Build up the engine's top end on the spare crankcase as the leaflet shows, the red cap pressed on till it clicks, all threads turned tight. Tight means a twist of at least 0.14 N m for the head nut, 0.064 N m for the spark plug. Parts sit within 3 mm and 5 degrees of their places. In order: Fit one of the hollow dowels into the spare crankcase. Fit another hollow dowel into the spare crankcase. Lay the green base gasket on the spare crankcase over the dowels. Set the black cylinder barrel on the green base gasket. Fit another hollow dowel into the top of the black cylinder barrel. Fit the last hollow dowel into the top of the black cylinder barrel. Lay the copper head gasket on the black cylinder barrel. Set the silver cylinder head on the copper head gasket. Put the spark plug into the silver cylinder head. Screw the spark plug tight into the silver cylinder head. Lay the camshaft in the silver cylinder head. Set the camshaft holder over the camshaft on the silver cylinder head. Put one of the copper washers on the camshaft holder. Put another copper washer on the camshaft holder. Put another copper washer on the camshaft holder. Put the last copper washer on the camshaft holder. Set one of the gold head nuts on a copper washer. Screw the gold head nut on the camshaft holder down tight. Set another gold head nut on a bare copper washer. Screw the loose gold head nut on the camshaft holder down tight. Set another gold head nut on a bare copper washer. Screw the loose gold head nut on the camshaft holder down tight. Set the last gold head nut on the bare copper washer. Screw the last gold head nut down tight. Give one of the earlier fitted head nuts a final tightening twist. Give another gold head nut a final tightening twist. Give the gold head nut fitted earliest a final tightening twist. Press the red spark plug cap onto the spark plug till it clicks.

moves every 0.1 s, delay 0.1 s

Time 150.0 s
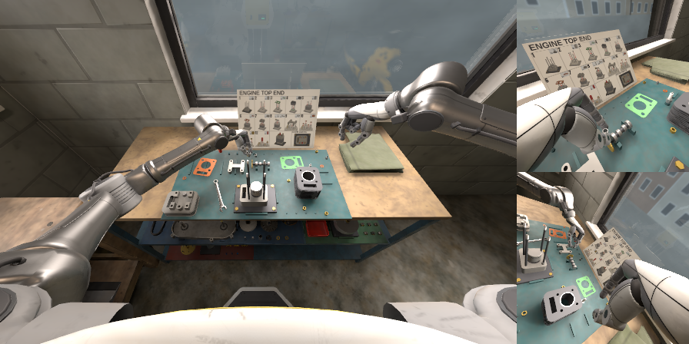C550 R573593363500600500443500582012t515531634i516571635m507547580r489544571e647552277 L491633392543589483469498405000t516462634i517439636m507453572r489455564e400602311 E500550

L521463465499489499500t501491497m500500497
L518467469499491500500t501492498i501509497m500499497r500499498
L514475476499493500500t501491497
L509482483500495500500
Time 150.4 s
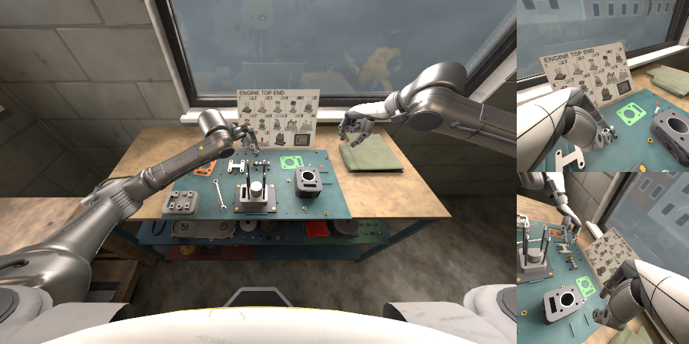C550 R573593363500600500443500582012t515531634i516571635m507547580r489544571e647552277 L499619379546588490483497401001t516462634i518440636m507451568r489453561e401604311 E500550

R499499499 L505490490
Lt500493498i501508497r500500499
Lt500495499i501506498m500501501r500501500
Lt500496499i500505499m500501502r500501502
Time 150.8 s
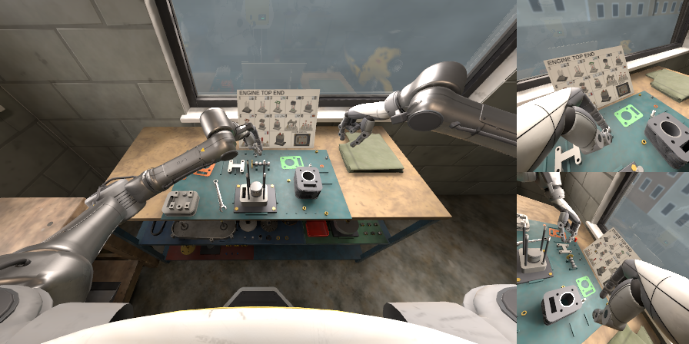C550 R573593363500600500443500582012t515531634i516571635m507547580r489544571e647552277 L500617377546588491485497401001t516463634i517440636m507451568r489454560e402604311 E500550

Lt500495499m500501504r500501503
Lr500501503
Li501505498m500500503r500501502 B500502500
B500512500
